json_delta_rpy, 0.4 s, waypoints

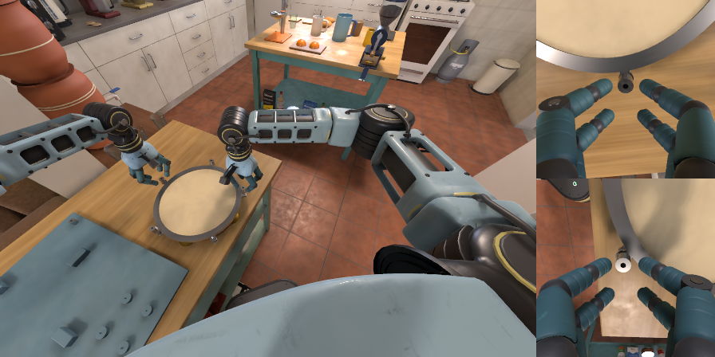R 456 -48 70, 0 0 -100, 67 75 0, 26, tips 18 -21 131, 19 21 131, -19 21 131, -19 -21 131. L 572 224 70, 0 0 -100, -59 80 0, 26, tips 19 21 131, 19 -21 131, -19 -20 131, -19 21 131. Base. Head -18 54. Camera 124 -21 549, 55 -18 -82, -30 -95 0

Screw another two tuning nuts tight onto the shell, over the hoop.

{"right": {"position": {"x": -0.1, "y": -0.1, "z": -0.5}, "rotation": {"roll": 0.0, "pitch": 0.0, "yaw": 1.6}, "grip": 0.18, "thumb": {"thumb_x": 0.0, "thumb_y": 4.0, "thumb_z": 0.0}, "index": {"index_x": 0.0, "index_y": -5.0, "index_z": 0.0}, "middle": {"middle_x": 0.0, "middle_y": -5.0, "middle_z": 0.0}, "ring": {"ring_x": 0.0, "ring_y": 5.0, "ring_z": 0.0}}, "left": {"position": {"x": -0.1, "y": 0.6, "z": -0.5}, "rotation": {"roll": 0.0, "pitch": 0.1, "yaw": 1.8}, "grip": 0.17, "thumb": {"thumb_x": 0.0, "thumb_y": -5.0, "thumb_z": 0.0}, "index": {"index_x": 0.0, "index_y": 6.0, "index_z": 0.0}, "middle": {"middle_x": 0.0, "middle_y": 4.0, "middle_z": 0.0}, "ring": {"ring_x": 0.0, "ring_y": -4.0, "ring_z": 0.0}}, "base": {"forward": -0.2, "left": 0.1, "turn_left": 0.0}}
